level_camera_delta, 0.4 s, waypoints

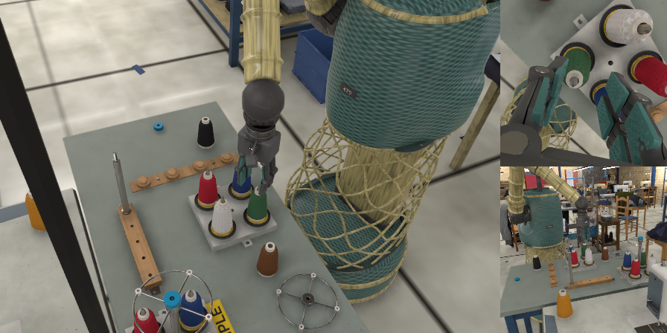R 58 809 757, 0 100 0, -86 0 50, 45. Base. Camera 980, 4 71 70, 100 -6 0

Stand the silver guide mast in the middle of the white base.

R420446503501500499496 B500500500
